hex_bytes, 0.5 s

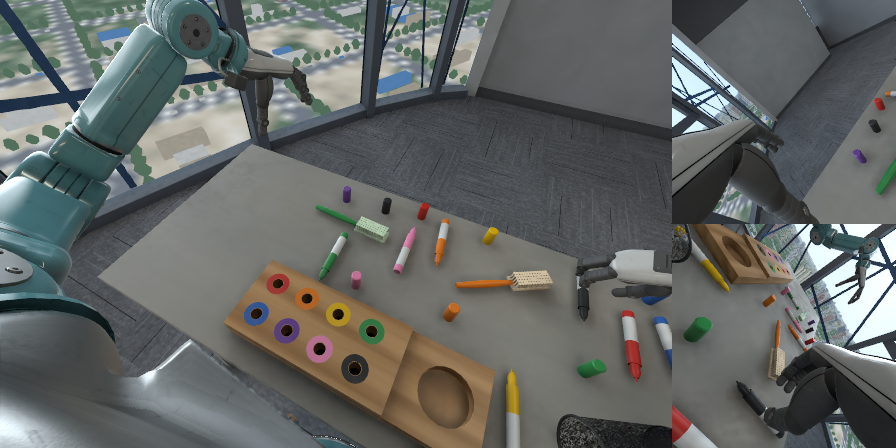R 462 471 245, 11 97 23, -90 0 44, 33, tips 15 23 124, 21 71 126, 4 71 125. L -98 315 534, 10 99 10, -67 14 -73, 96, tips 15 12 123, 21 -106 124, 4 -106 125. Base. Head 32 51. Camera 536, 0 77 63, 100 0 0

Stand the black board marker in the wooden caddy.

82B7F78B5800800800A79800800800800800800800800800800800800800800800000800800800800800800800800800800800800800800
